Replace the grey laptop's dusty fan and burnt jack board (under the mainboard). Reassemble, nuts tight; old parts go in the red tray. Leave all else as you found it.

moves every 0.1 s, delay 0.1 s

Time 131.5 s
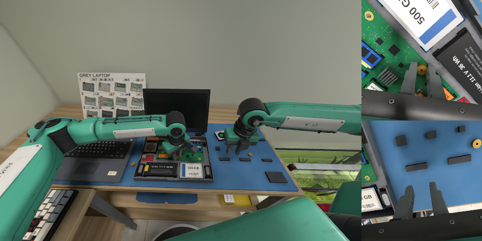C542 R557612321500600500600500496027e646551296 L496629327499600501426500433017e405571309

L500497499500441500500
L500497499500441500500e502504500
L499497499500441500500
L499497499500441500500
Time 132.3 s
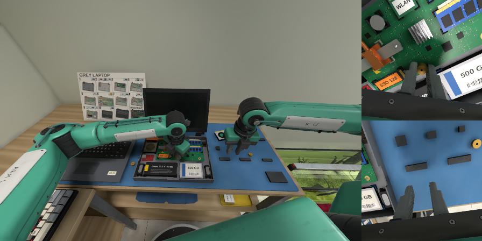C542 R557612321500600500600500496027e646551296 L496628327499600501581502442017e406578308

L499496500500441500500
L499496500500441500500
L499495500500441500500
L499495500500441500500e503507499
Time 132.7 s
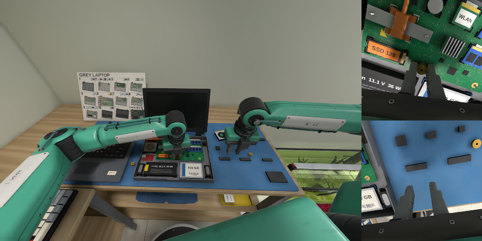C542 R557612321500600500600500496027e646551296 L496628327499600500596501528017e406582308

L500499499500445500500
L500500498500466500500
L500500498500488500500
hold
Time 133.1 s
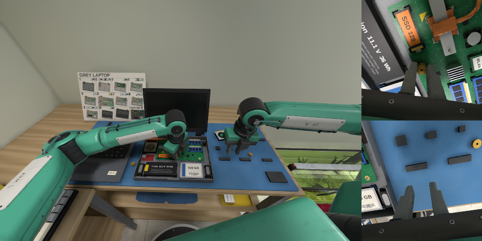C542 R557612321500600500600500496027e646551296 L496627327499600500552500585017e407586307

hold
L499490499
L499482499
L497483498501502500500
